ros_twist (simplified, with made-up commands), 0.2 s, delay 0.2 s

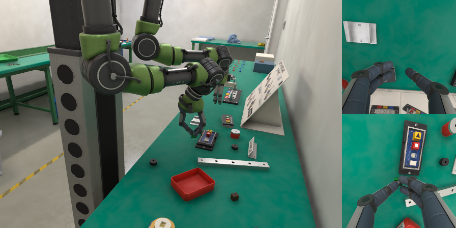R 265 75 76, 14 14 -98, 97 20 17, 0, tips 0 -9 145, 12 8 147, -12 8 146. L 300 438 87, 0 0 -100, 2 100 0, 25, tips 0 21 146, 12 -20 147, -12 -20 147. Base. Camera 425 -707 490, -28 87 -40, 94 33 5

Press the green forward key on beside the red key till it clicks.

right_twist: {linear: {x: 0.047, y: 0.068, z: -0.053}, angular: {x: -0.28, y: 0.25, z: -0.27}}
right_gripper: {position: 0.000}
right_thumb: {thumb_x: 0.000, thumb_y: 0.000, thumb_z: 0.000}
right_index: {index_x: 0.000, index_y: 0.000, index_z: 0.000}
right_middle: {middle_x: 0.000, middle_y: 0.000, middle_z: 0.000}
left_twist: {linear: {x: 0.001, y: 0.002, z: -0.001}, angular: {x: 0.00, y: 0.00, z: 0.00}}
left_gripper: {position: 0.025}
left_thumb: {thumb_x: 0.000, thumb_y: 0.000, thumb_z: 0.000}
left_index: {index_x: 0.000, index_y: 0.000, index_z: 0.000}
left_middle: {middle_x: 0.000, middle_y: 0.000, middle_z: 0.000}
cmd_vel: {linear: {x: 0.000, y: 0.000}, angular: {z: 0.00}}
